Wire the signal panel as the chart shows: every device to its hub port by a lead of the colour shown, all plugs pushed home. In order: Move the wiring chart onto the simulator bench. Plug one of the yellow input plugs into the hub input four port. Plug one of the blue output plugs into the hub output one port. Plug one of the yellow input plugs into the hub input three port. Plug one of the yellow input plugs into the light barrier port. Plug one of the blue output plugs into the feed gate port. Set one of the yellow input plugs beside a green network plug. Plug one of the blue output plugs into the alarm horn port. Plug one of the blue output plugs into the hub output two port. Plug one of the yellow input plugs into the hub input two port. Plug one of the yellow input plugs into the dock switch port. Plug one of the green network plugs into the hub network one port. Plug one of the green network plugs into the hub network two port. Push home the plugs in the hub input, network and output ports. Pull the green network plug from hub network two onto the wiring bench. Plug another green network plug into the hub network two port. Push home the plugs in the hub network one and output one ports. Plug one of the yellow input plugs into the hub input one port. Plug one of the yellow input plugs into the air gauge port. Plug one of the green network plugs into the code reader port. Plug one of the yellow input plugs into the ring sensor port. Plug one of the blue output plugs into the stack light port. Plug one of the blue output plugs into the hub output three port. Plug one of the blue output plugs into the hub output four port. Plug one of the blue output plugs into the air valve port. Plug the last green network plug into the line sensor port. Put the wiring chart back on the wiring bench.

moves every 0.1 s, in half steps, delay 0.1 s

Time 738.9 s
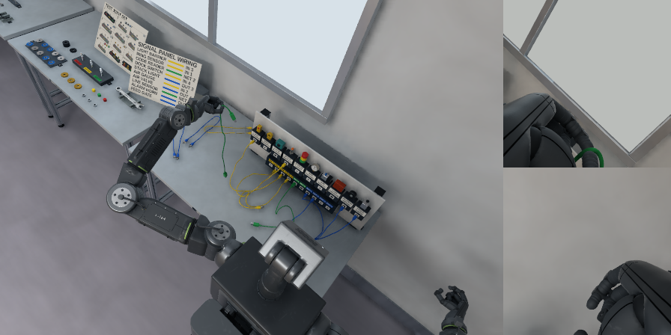C552 R687750332480526594598500521013t514521590i515558592m505536563r492534555l482533550e625773238 L499703470597524507509493401000t515469590i516457592m505462552r492464547l482465543e429723382

L505552514
L505552514
L504550513
L502546511
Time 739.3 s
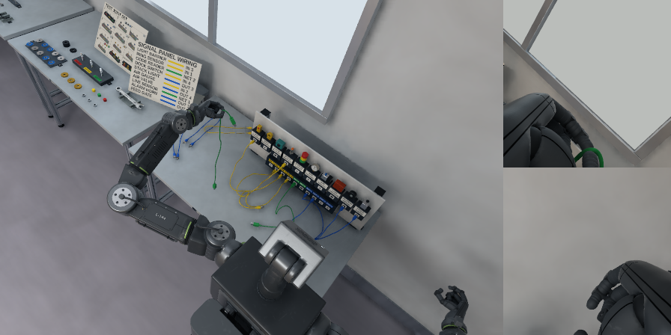C552 R687750332480526594598500521013t514521590i515558592m505536563r492534555l482533550e625773238 L500711473597524507509493401000t515469590i516457592m505462552r492464547l482465543e429725382

L501536507
L500528503
L500520500
L500516497
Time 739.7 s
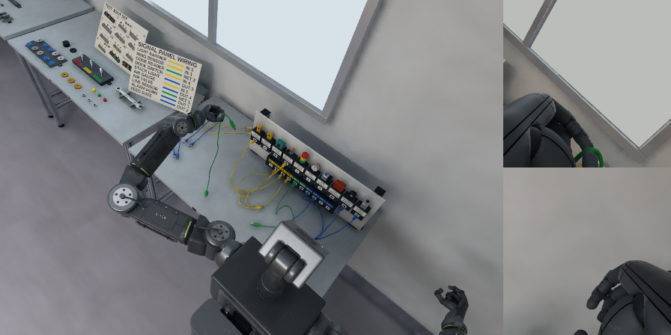C552 R687750332480526594598500521013t514521590i515558592m505536563r492534555l482533550e625773238 L501717474597524507509493401000t515469590i516457592m505462552r492464547l482465543e429727383

L500514497
L500514497
L500514497
L500514497
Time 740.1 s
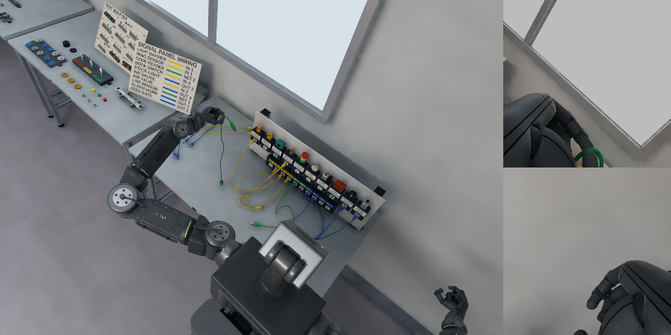C552 R687750332480526594598500521013t514521590i515558592m505536563r492534555l482533550e625773238 L501719474597524507509493401000t515469590i516457592m505462552r492464547l482465543e429727382

L500514497
L499514499
L499514499
L499514499
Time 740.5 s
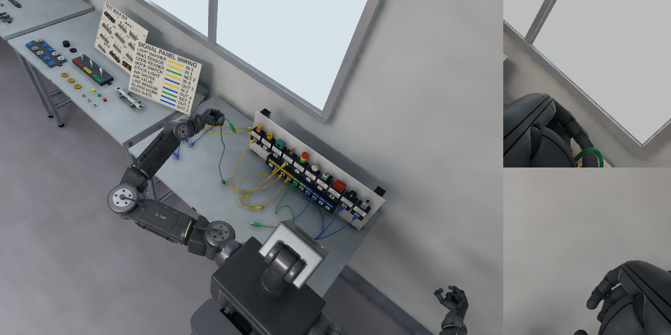C552 R687750332480526594598500521013t514521590i515558592m505536563r492534555l482533550e625773238 L501722474597524507509493401000t515469590i516457592m505462552r492464547l482465543e429728382

L500514497
L499514496
L500514494
L502516493
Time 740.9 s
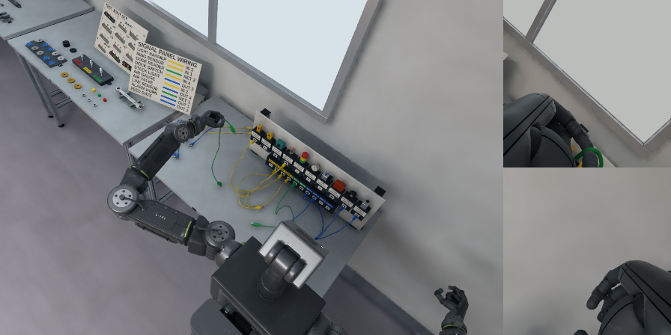C552 R687750332480526594598500521013t514521590i515558592m505536563r492534555l482533550e625773238 L501724474597524508509493401000t515469590i516457592m505462552r492464547l482465543e429728381

L508522488497504503500
L512530481494508505500
L518538473490512509500
L521544467488514511500
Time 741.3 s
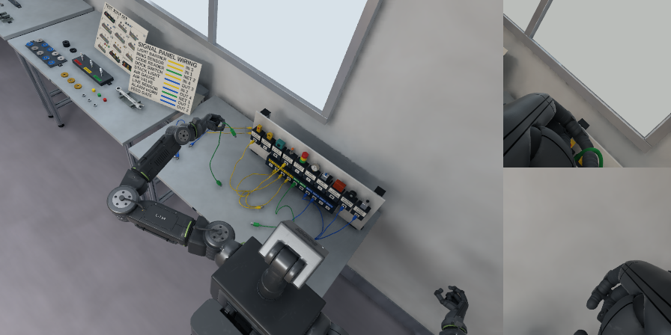C552 R687750332480526594598500521013t514521590i515558592m505536563r492534555l482533550e625773238 L502727472597525505507492401000t515469590i516457592m505462552r492464547l482465543e428729381

L526546463488514514500
L526544463488514514500
L523538466490512512500
L518530473491510508500
